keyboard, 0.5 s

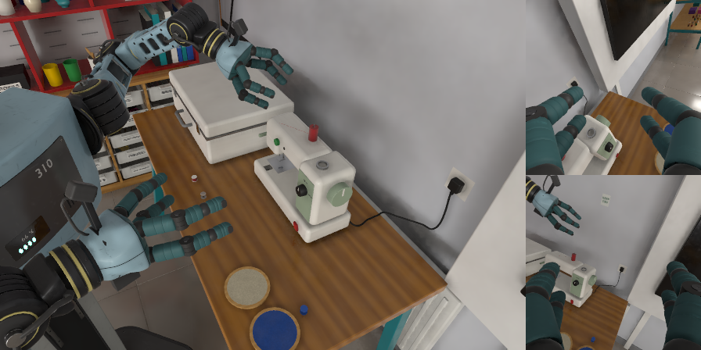R -98 348 327, 69 7 72, 70 -29 -65, 112, tips 19 -66 131, 19 66 131, -19 66 131, -19 -66 131. L 26 370 686, 82 44 -36, -49 21 -85, 62, tips 19 38 131, 19 -40 131, -19 -40 131, -19 40 131. Camera 937, 0 67 74, 100 0 0

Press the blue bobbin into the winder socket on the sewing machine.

L> d26 f104 s47 i1 e7 j5 x26 thumb 0 -8 0 index 0 10 0 middle 0 10 0 ring 0 -10 0
